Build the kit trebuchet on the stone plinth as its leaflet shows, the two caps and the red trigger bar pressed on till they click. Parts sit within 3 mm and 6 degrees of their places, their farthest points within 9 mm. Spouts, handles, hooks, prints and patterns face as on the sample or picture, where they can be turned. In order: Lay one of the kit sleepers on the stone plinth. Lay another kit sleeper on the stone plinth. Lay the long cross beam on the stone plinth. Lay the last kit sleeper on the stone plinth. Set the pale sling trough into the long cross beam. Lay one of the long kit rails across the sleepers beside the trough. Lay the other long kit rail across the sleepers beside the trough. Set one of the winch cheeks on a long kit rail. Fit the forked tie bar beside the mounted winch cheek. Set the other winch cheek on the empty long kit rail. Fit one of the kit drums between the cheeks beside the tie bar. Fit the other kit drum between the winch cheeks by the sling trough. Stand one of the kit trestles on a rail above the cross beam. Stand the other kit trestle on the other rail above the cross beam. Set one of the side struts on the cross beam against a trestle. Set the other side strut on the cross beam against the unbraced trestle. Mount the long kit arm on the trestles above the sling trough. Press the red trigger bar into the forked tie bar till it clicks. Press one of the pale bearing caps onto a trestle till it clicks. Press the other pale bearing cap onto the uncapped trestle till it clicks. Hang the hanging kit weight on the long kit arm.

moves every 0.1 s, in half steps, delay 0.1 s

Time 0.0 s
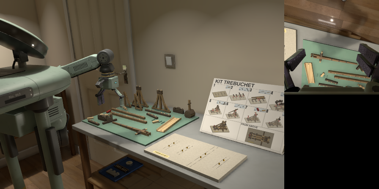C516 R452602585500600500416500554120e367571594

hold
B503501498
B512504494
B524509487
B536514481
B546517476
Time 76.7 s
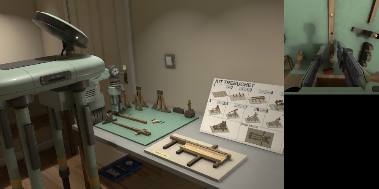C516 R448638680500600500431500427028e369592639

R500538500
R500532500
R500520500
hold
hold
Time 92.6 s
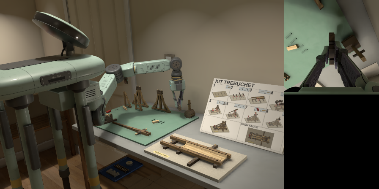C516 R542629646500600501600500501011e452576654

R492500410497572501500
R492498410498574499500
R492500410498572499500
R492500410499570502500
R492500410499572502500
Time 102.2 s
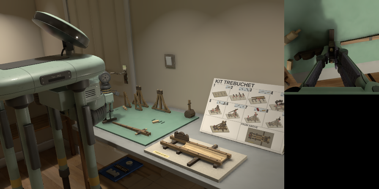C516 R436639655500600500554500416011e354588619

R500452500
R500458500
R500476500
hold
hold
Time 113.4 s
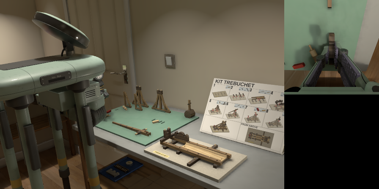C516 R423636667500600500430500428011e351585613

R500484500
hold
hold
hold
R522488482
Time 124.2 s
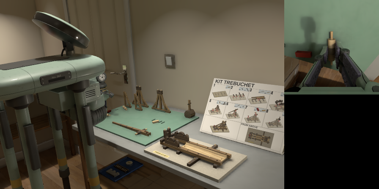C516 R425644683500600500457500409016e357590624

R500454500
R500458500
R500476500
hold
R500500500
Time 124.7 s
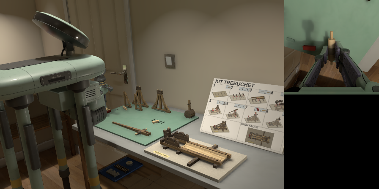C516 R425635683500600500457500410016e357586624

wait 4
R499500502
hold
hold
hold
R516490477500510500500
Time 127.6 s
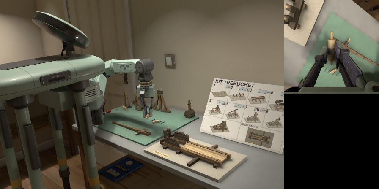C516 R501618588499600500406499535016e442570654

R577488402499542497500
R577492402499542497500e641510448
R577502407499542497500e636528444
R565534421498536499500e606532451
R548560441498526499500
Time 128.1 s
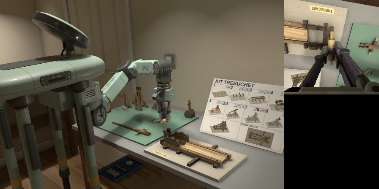C516 R520619563499600501425499567016e477572640

R528564467499514497500
R514556487499506497500
R503532499
hold
R501500503500500500500
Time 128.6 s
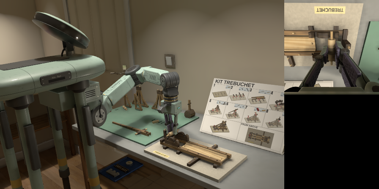C516 R524630558500600500430500572016e483577638

hold
R500500500
R500504500
R502506501
R502508501
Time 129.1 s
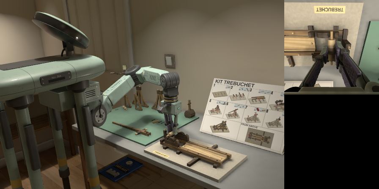C516 R524630559500600500430500572016e482577638

R500510500
R500512500
R500510500
R500510500
R500510500
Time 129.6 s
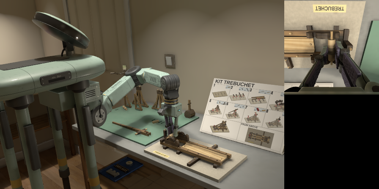C516 R524633559500600500430500572016e483578639

R500512500
R500510500
hold
R500502500
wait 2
R500500500500500500510
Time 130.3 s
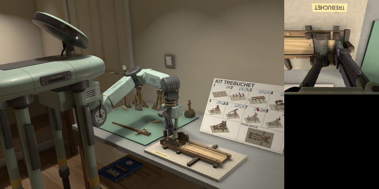C516 R524635559500600500430500572016e483579639

R500500500500500500507
hold
R500500500
R500498500
R500494500
R499474497
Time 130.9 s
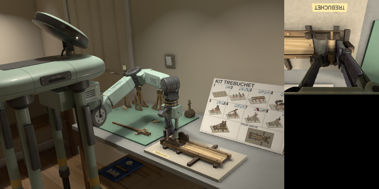C516 R524635559500600500430500572024e483579639

R499448493
R492426507500496500503
R477416540502490501500
R465432578500482500500
R455468607500476500500
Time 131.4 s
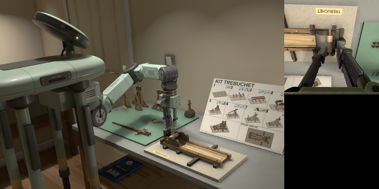C516 R521618563500600500427500568027e474572642

R449498622499474502500
R445510627501472503500
R445514625502472501500e370526553
R445516625502472501500e354506536
R446516623499474502500e359510522
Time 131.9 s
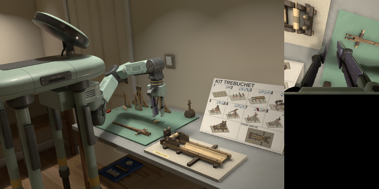C516 R507618595501600500413501549027e440578657

R446516623501474503500e365510510
R448516624502474501500e370500495
R447516626502472501500e379510490
R446514623502472501500e391502480
R447516626502472501500e404496473
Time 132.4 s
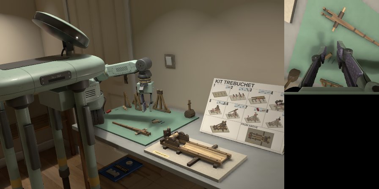C516 R493622627500600499403500526027e407581656

R447516626502474501500e417500473
R448516624502474501500e435520483
R448516624502474501500e446524486
R449516622502474501500e455504482
R448514624502472501500e464482477
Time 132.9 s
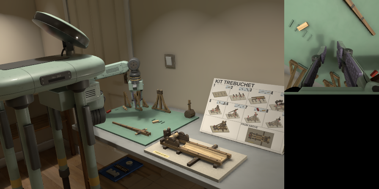C516 R480625657500600499400500504027e392583652

R448514624503472499500e477488484
R447516626503472499500
R447516626502474501500
R451518619502476501500
R454524611502476501500
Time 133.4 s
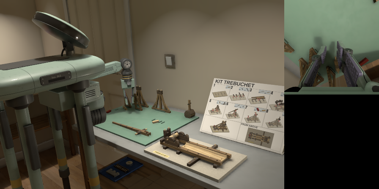C516 R464630692500600499403500478027e387584649

R463526595502478501500
R474524570503484499500
R485516542503492499500
hold
R502504505
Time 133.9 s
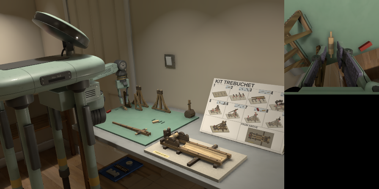C516 R456635711500600499407500464027e390587651

R503502499502500501500
hold
hold
hold
R501512498
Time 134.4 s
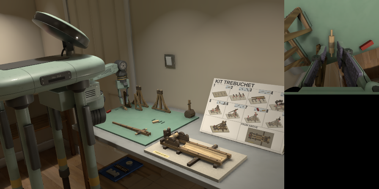C516 R456635711500600500407500464027e390587651

R502524496
R501536498
R500538500
R500534500
R500526500
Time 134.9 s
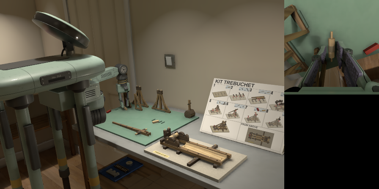C516 R457642711500600500407500464027e389590652

R500512500
R500504500
hold
R502500501500500500481
hold
hold
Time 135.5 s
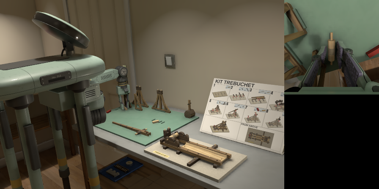C516 R457645711500600500407500464023e389592652

hold
hold
hold
hold
R500494500
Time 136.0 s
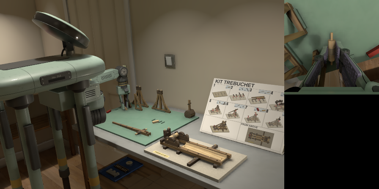C516 R457645711500600500407500464017e389592652

R500486500
R500470500
R500458500
R500454500
R501460498
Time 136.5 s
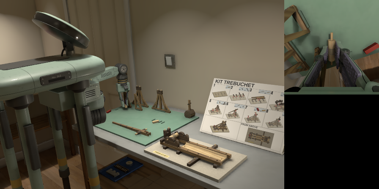C516 R457639711500600500407500464017e389589652

R500476500
R498490499
hold
hold
R514498473500506500500
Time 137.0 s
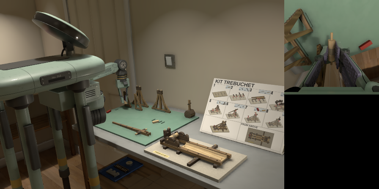C516 R457634711500600500407500464017e390586651

R528494440500512500500
R542488409500518500500
R550484389500522500500
R555484378497526501500
R555484378497526501500
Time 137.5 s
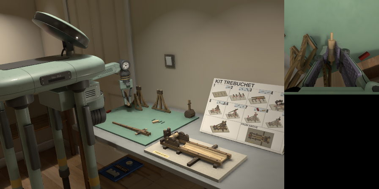C516 R466631691500600501403500477017e387583649

R555486380497526501500
R556486376498526499500
R558484377498526499500
R555484380498526499500
R556484376497526501500
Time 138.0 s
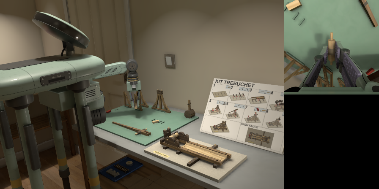C516 R481627659500600501400500501017e393579651

R555486378497526501500e561470513
R558486377498526499500
R558484377498526499500
R555484378498526499500
R558484377498526499500e610498518
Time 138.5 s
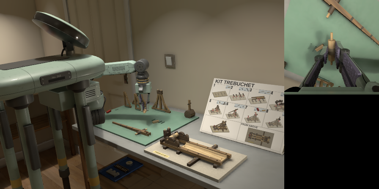C516 R495623627499600501403499524017e413571654

R557486379498526499500e620502512
R557486379497524501500e626492499
R555484380498524499500e632500491
R556484376498526499500e639500479
R556488376498526499500e639500465
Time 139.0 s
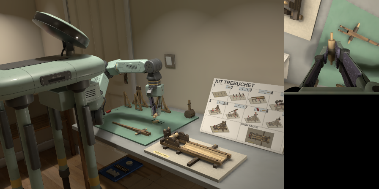C516 R510619595500600501411499546017e447570653

R556488381498524499500e638508454
R556496381498524499500e631506441
R556508381498526499500
R549528390499524497500
R542544409499520497500
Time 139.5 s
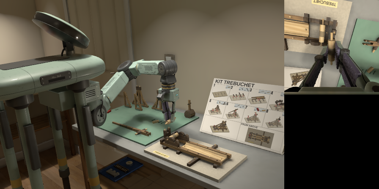C516 R525619563499600500424499565017e480571637

R531550435498514499500
R520544461498508499500
R508528484
hold
hold
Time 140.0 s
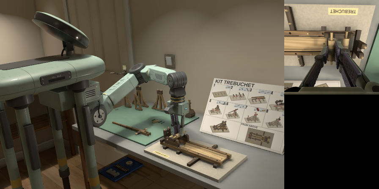C516 R530629551500600500430500571017e489574631

hold
R502500501
hold
hold
R500504500
R500508500501502498500
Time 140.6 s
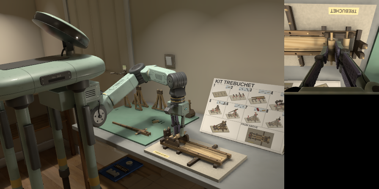C516 R531629551500600500430500571017e489574631

R500510500
R500510500
R498510499
R498510499
R500510500
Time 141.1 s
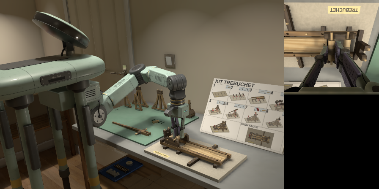C516 R530632551500600500430500572017e489575631

R502512501
R500512500
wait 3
R500500500
hold
hold
R500500500500500500510
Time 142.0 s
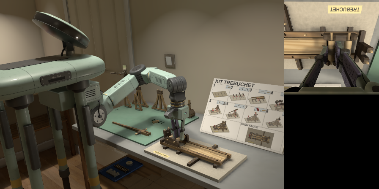C516 R531634551500600500430500572017e489576631

R500500500500500500507
hold
hold
R500498500
R500494500
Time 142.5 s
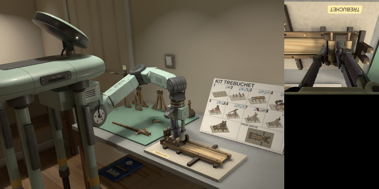C516 R531634551500600500430500572024e489576631

R501476507500498500500
R499452520499494502500
R494436546499484502504
R492436581499474502500
R490446607496466503500
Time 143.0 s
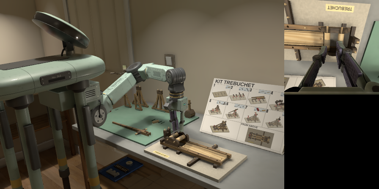C516 R530622560500600500423500564027e481571636

R487464622495460504500
R487478628496458503500
R489484627496458503500
R489484627496458503500
R489484627496458503500
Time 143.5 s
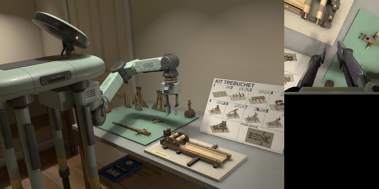C516 R527615590499600495406500535028e462572649

R487484626497460501500
R487484628497460501500
R488484629497460501500e433498513
R489486627497460501500
R489484627497458501500
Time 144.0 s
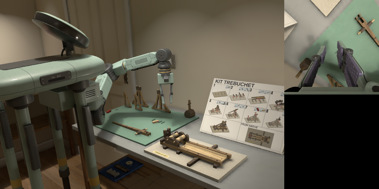C516 R523610627501600490400500494028e439575656

R488484624497458501500
R490484625498458499500
R489484627496458498500
R490484625496460498500
R489486627498460499500
